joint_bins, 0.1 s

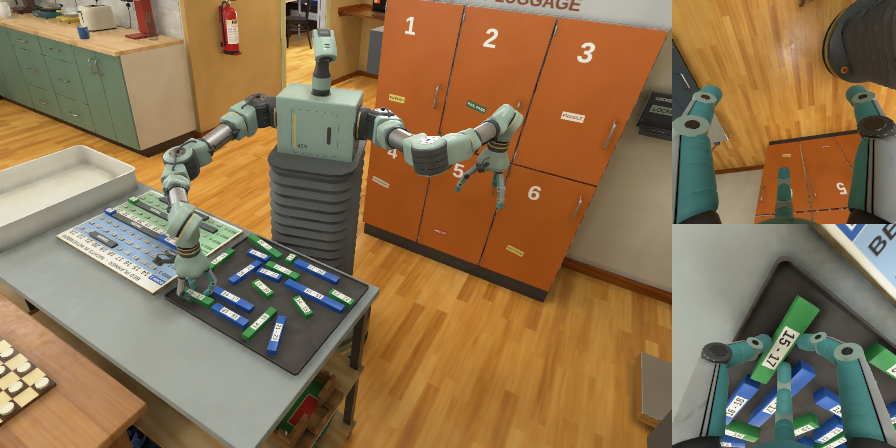R joints 77 26 -86 61 -130 99 20, 621 -217 26, 0 0 -100, -96 27 0, 35, tips 0 -25 146, 22 13 146, -22 13 147. L joints 99 22 72 114 32 125 87, 182 582 256, 0 0 -100, 0 -100 0, 142, tips 0 82 147, 71 -41 147, -71 -41 147. Torso joints 354. Base. Camera 1433 314 904, -82 -13 -56, -20 98 6

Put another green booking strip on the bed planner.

128 128 128 127 128 128 128 32 128 128 128 128 128 128 128 128 128 128 128 128 128 128 128 128 255 128 128 128 128 128 128 128 128 128 128 128 128 128
